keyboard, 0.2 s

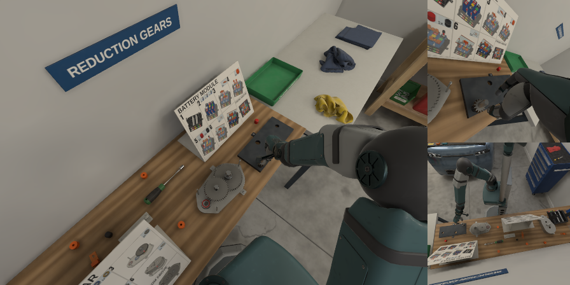R 222 703 384, 0 100 0, 7 0 100, 17, tips 15 24 124, 15 69 126, 6 44 74. Base. Head 53 58. Camera 842, 0 85 53, 100 0 0

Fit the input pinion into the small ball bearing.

> a1 f12 w2
